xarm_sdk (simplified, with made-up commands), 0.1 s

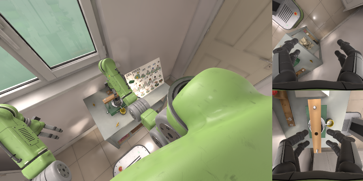R 545 -187 237, 0 0 -100, -100 1 0, 49, tips 18 -33 147, 18 33 147, -18 33 147, -18 -33 147. L 507 272 258, 0 0 -100, 69 73 0, 107, tips 18 62 147, 18 -61 147, -18 -62 147, -18 62 146. Base. Camera 92 -48 854, 47 -36 -81, -61 -79 0
right.set_servo_cartesian([545.1, -187.4, 236.8, 180.0, 0.1, -90.4])
right.set_gripper_position(331)
right.move_thumb(18.3, -32.6, 146.5)
right.move_index(18.4, 32.5, 146.8)
right.move_middle(-18.4, 33.1, 146.9)
right.move_ring(-18.4, -33.2, 146.8)
left.set_servo_cartesian([506.8, 271.9, 258.2, 180.0, -0.1, 136.6])
left.set_gripper_position(722)
left.move_thumb(18.3, 61.7, 146.8)
left.move_index(18.4, -61.4, 146.9)
left.move_middle(-18.4, -61.9, 146.7)
left.move_ring(-18.4, 62.0, 146.2)
base.move(0.0, 0.0, 0.0)

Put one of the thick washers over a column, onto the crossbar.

right.set_servo_cartesian([545.1, -186.5, 237.1, 180.0, 0.0, -90.4])
right.set_gripper_position(333)
right.move_thumb(18.3, -32.6, 146.1)
right.move_index(18.4, 32.4, 146.9)
right.move_middle(-18.4, 33.0, 147.0)
right.move_ring(-18.4, -33.1, 146.9)
left.set_servo_cartesian([506.9, 272.8, 257.9, 180.1, 0.0, 136.6])
left.set_gripper_position(728)
left.move_thumb(18.1, 62.5, 147.0)
left.move_index(18.4, -61.5, 146.8)
left.move_middle(-18.4, -62.2, 146.7)
left.move_ring(-18.4, 61.6, 146.2)
base.move(0.3, 15.6, -2.5)
